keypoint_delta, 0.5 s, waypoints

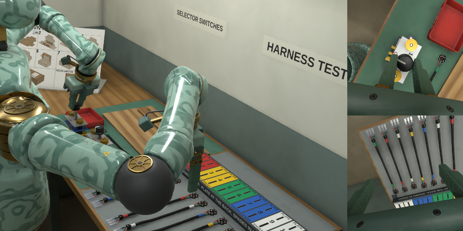R 46 530 853, 0 100 0, -48 0 87, 110. L -296 603 1378, -30 92 27, 67 0 74, 26. Base. Camera 764, 3 41 91, 100 -6 0

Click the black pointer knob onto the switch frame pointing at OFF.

R500500500 L500522500494501492508501509 B500500500
